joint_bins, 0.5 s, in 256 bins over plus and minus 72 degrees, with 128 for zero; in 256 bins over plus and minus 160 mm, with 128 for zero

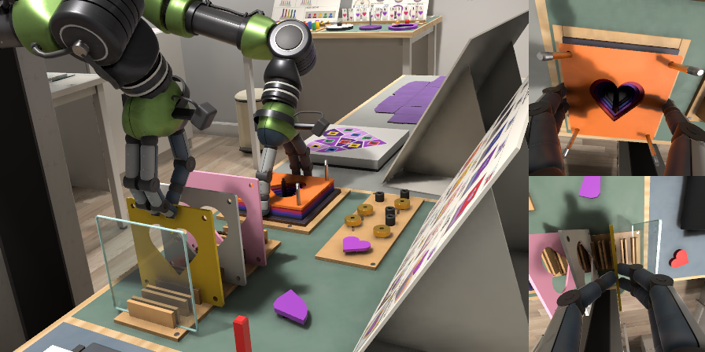R joints -6 -8 100 36 -88 96, 406 -135 138, 0 -7 -100, -1 -100 7, 0, tips 0 -8 144, 12 7 146, -12 7 146. L joints 3 -5 79 40 -79 77, 399 172 32, 0 2 -100, 0 -100 -2, 125, tips 0 71 145, 12 -71 146, -12 -71 146. Torso joints 827. Base. Camera 850 -637 414, -48 80 -36, 87 49 -8

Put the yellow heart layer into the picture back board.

128 128 148 129 111 140 0 128 128 128 128 128 128 128 128 128 128 129 127 128 127 129 255 128 154 123 128 103 123 128 104 123 128 128 128 128
